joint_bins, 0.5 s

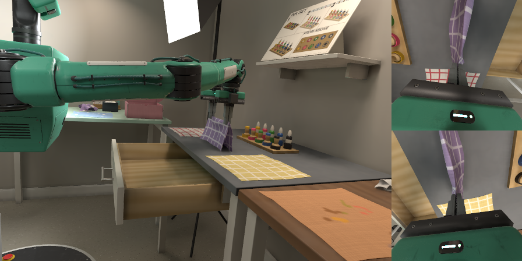R joints 96 7 -81 51 89 -101 -42, 744 -36 920, 0 0 -100, 100 -5 0, 2. L joints 97 19 -85 57 91 -99 -55, 754 144 919, 0 0 -100, -100 6 0, 2. Torso joints 458. Base. Camera 281 -927 1040, 35 92 -17, 94 -34 8

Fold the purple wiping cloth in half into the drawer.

131 129 130 131 129 122 131 1 131 129 130 132 130 122 131 0 128 128 128 128
